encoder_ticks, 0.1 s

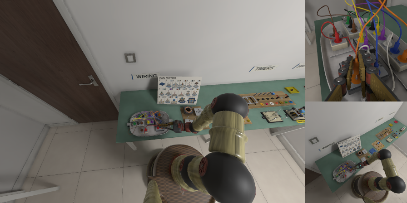R joints 27 -2 82 95 77 63 5, 364 103 75, 25 85 -46, 96 -28 0, 11. Torso joints 279. Base. Camera 45 188 938, 56 -2 -83, -3 -100 0
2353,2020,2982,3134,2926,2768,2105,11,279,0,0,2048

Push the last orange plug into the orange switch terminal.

2363,2019,2979,3138,2916,2767,2105,9,279,0,0,2048
